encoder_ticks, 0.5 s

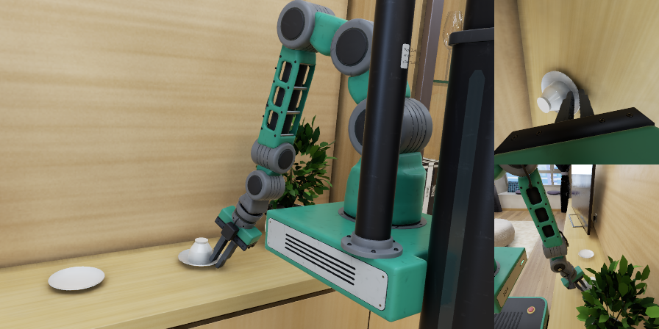R joints -12 24 33 114 -7 -22 -104, 489 126 19, 45 21 -87, -79 -37 -50, 13. Torso joints 277. Camera -477 648 481, 84 -52 -18, -51 -86 6
1915,2322,2428,3351,1969,1795,860,13,277

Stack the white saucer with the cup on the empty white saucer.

1911,2327,2428,3343,1973,1793,864,0,277
